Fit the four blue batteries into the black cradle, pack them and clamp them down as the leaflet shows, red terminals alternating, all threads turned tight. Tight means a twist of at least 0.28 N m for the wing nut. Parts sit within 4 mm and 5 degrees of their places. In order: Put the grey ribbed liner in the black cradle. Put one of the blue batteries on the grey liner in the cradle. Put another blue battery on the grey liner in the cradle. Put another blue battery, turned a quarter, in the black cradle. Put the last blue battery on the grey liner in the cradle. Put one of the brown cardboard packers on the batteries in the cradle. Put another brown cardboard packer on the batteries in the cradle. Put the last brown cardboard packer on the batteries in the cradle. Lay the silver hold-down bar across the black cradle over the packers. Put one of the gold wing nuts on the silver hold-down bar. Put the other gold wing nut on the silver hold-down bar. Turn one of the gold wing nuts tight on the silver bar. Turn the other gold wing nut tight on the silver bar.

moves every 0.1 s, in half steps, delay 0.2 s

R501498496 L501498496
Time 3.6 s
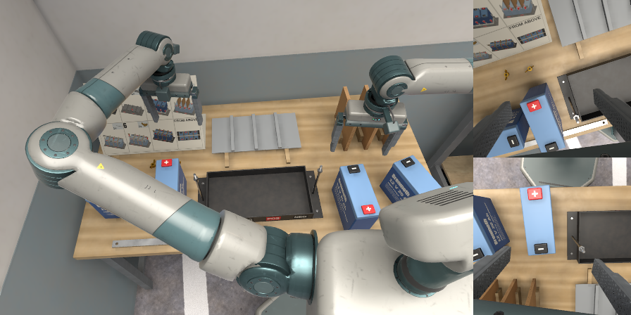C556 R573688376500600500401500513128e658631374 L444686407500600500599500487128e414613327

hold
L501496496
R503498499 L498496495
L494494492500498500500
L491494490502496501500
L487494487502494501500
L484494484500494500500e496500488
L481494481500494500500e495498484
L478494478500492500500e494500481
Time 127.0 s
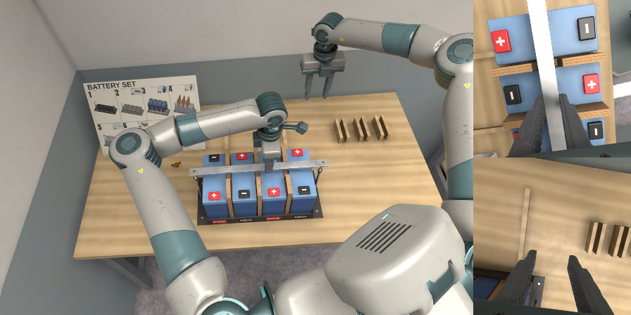C556 R556707446500600500600500504049e616623387 L512714380500600500505500400023e432650352

L497504497
L498506495
L499508496
L499510496
L501512498
L501512498
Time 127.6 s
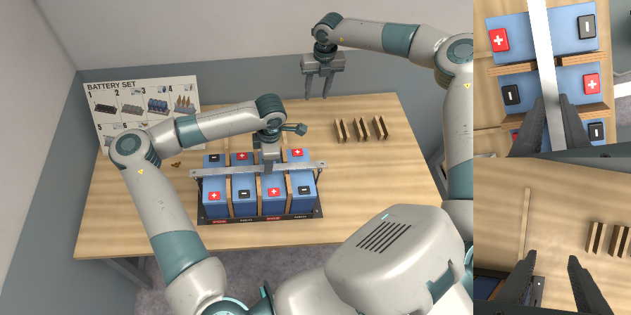C556 R556707446500600500600500504049e616623387 L511716380500600500504500400023e431652352

L501510498
L499510497
L499512497
L499512497
L499512497
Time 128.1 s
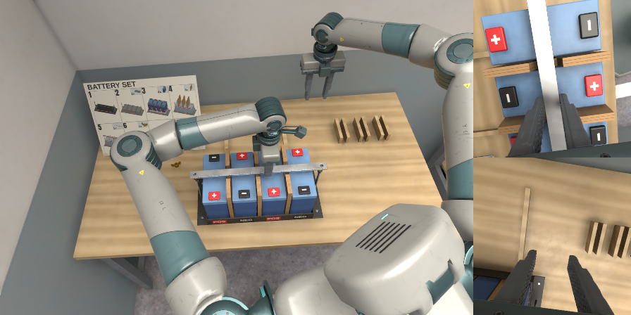C556 R556707446500600500600500504049e616623387 L511719380500600500504500400023e431654352

L501510498
L501510498
L501510498
L499508497
hold
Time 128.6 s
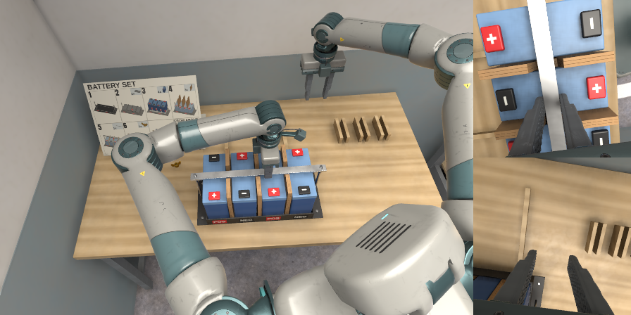C556 R556707446500600500600500504049e616623387 L511722380500600500504500400023e431655352

hold
L501498498
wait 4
L497500497
hold
hold
hold
L499500497500502500514
L499498497
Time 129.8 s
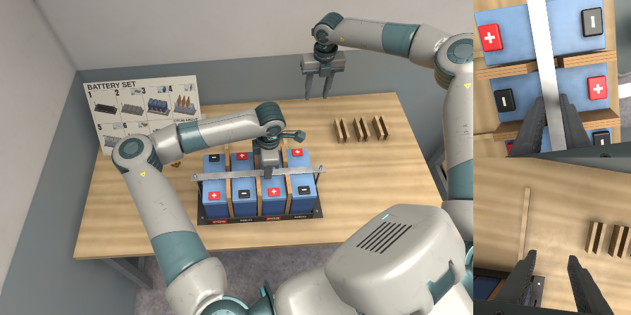C556 R556707446500600500600500504049e616623387 L511723380500600500504500400023e431656352

hold
L501490498
L501474498
L498452499
L481426506500498500500
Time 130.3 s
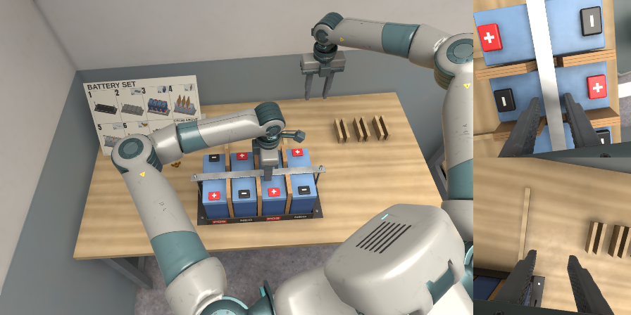C556 R556707446500600500600500504049e616623387 L511722380500600500504500400037e431655352

L459410513500494500500
L426426530500492500500e456458468
L397456541500490500500e439474456
L377484551500488500500e434496452
L367500554500486500503
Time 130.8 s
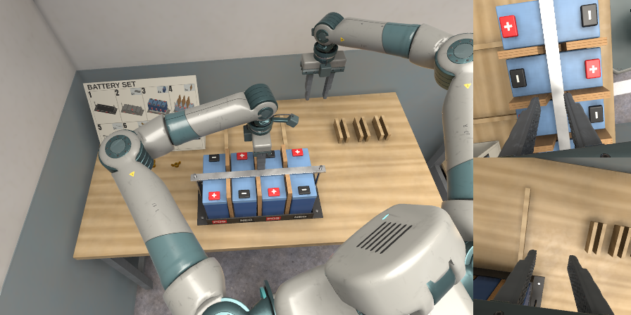C556 R556707446500600500600500504049e616623387 L501708384500600500507500400037e425647347

L365506553500486500500
L365508553501486503500
L367508554501486503500
L367512554501486503500
L367518554502486501500e471512473
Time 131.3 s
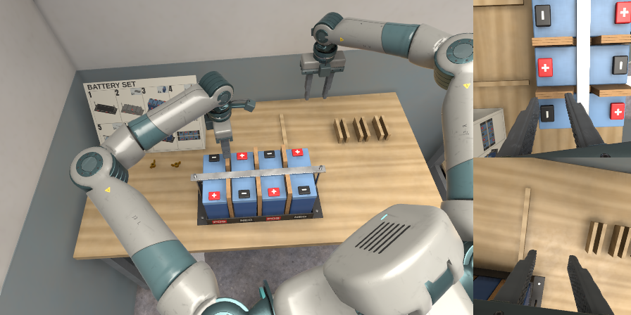C556 R556707446500600500600500504049e616623387 L473709396501600500517500401040e412649337

L370526552502486501503e476512477
L375542550502486501500
L384562547501488503500
L401586542501490503500
L416604535501492503500
